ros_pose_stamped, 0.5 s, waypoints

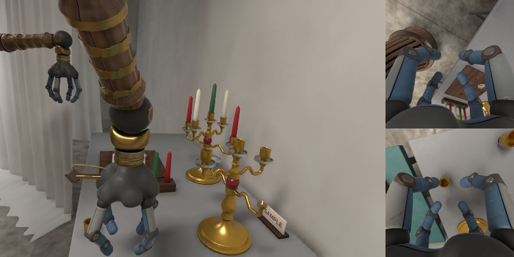R 329 -536 95, 0 0 -100, 99 17 0, 67, tips 0 -44 178, 44 0 179, 0 43 178, -43 0 179. L 471 359 259, 0 0 -100, 66 75 0, 59, tips 0 40 179, 39 0 179, 0 -39 179, -39 0 179. Camera 93 -936 468, 69 68 -24, 71 -69 11
right_pose: {position: {x: 0.3291, y: -0.5359, z: 0.0949}, orientation: {x: 0.645, y: 0.764, z: 0.001, w: 0.000}}
right_gripper: {position: 0.0673}
right_thumb: {thumb_x: 0.0000, thumb_y: -0.0436, thumb_z: 0.1784}
right_index: {index_x: 0.0438, index_y: 0.0000, index_z: 0.1786}
right_middle: {middle_x: 0.0000, middle_y: 0.0433, middle_z: 0.1785}
right_ring: {ring_x: -0.0433, ring_y: 0.0003, ring_z: 0.1786}
left_pose: {position: {x: 0.4706, y: 0.3589, z: 0.2589}, orientation: {x: 0.352, y: 0.936, z: -0.001, w: 0.002}}
left_gripper: {position: 0.0594}
left_thumb: {thumb_x: 0.0000, thumb_y: 0.0397, thumb_z: 0.1787}
left_index: {index_x: 0.0394, index_y: 0.0000, index_z: 0.1789}
left_middle: {middle_x: 0.0000, middle_y: -0.0393, middle_z: 0.1789}
left_ring: {ring_x: -0.0393, ring_y: 0.0000, ring_z: 0.1789}

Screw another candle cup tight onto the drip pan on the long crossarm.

right_pose: {position: {x: 0.3138, y: -0.5448, z: 0.0709}, orientation: {x: 0.610, y: 0.793, z: -0.002, w: -0.001}}
right_gripper: {position: 0.0677}
right_thumb: {thumb_x: 0.0000, thumb_y: -0.0435, thumb_z: 0.1782}
right_index: {index_x: 0.0437, index_y: 0.0000, index_z: 0.1787}
right_middle: {middle_x: 0.0000, middle_y: 0.0436, middle_z: 0.1786}
right_ring: {ring_x: -0.0431, ring_y: 0.0003, ring_z: 0.1783}
left_pose: {position: {x: 0.4712, y: 0.3588, z: 0.2589}, orientation: {x: 0.352, y: 0.936, z: -0.002, w: 0.002}}
left_gripper: {position: 0.0593}
left_thumb: {thumb_x: 0.0000, thumb_y: 0.0405, thumb_z: 0.1786}
left_index: {index_x: 0.0393, index_y: 0.0000, index_z: 0.1789}
left_middle: {middle_x: 0.0000, middle_y: -0.0392, middle_z: 0.1789}
left_ring: {ring_x: -0.0393, ring_y: 0.0000, ring_z: 0.1790}
